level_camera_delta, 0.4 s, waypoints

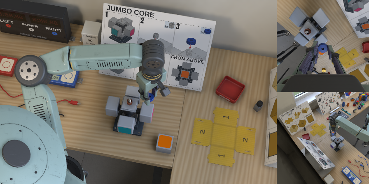R 53 1327 732, -1 100 -1, 81 1 59, 28. Base. Camera 2278, 1 87 49, 100 -1 0

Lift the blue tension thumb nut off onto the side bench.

R572569495501519499490 B500500500
